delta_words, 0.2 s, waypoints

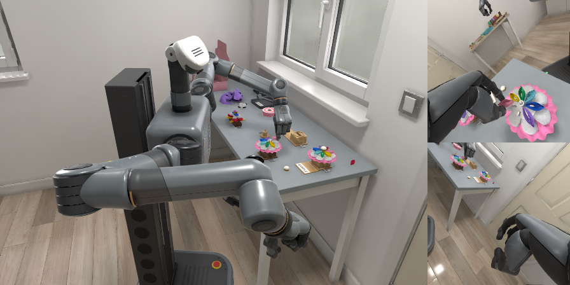R 149 554 481, -1 100 0, 79 1 61, 8, tips 17 29 108, 25 63 109, 6 44 75, -13 40 67. L 284 649 1199, 1 100 0, -14 1 99, 2, tips 16 -33 123, 24 -58 125, 6 -45 63, -13 -42 57. Base. Camera 757, -1 49 87, 100 1 0

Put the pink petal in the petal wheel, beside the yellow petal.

R right 1 open 1t500500500i500500500m500500500r500500499 L left 2 down 3 near 1 tipaway 0 close 2t502493498i499508497m500500500r500501501
